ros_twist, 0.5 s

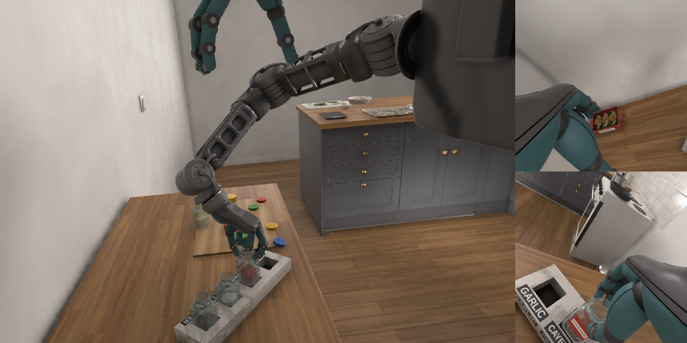R 373 -332 115, 0 1 -100, -76 65 0, 32, tips 15 23 124, 24 70 125, 6 69 125, -10 42 56. L 455 -59 573, 0 0 -100, -100 0 0, 96, tips 15 12 123, 21 -106 124, 4 -106 125, -13 -107 122. Base. Camera 639 349 591, -39 -85 -35, -90 43 -6

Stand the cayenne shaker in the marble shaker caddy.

right_twist: {linear: {x: 0.000, y: 0.000, z: -0.026}, angular: {x: 0.00, y: 0.00, z: 0.00}}
right_gripper: {position: 0.017}
right_thumb: {thumb_x: 0.000, thumb_y: 0.000, thumb_z: 0.000}
right_index: {index_x: 0.000, index_y: 0.000, index_z: 0.000}
right_middle: {middle_x: 0.000, middle_y: 0.000, middle_z: 0.000}
right_ring: {ring_x: 0.000, ring_y: 0.000, ring_z: 0.000}
left_twist: {linear: {x: 0.000, y: 0.000, z: 0.000}, angular: {x: 0.00, y: 0.00, z: 0.00}}
left_gripper: {position: 0.096}
left_thumb: {thumb_x: 0.000, thumb_y: 0.000, thumb_z: 0.000}
left_index: {index_x: 0.000, index_y: 0.000, index_z: 0.000}
left_middle: {middle_x: 0.000, middle_y: 0.000, middle_z: 0.000}
left_ring: {ring_x: 0.000, ring_y: 0.000, ring_z: 0.000}
cmd_vel: {linear: {x: 0.000, y: 0.000}, angular: {z: 0.000}}
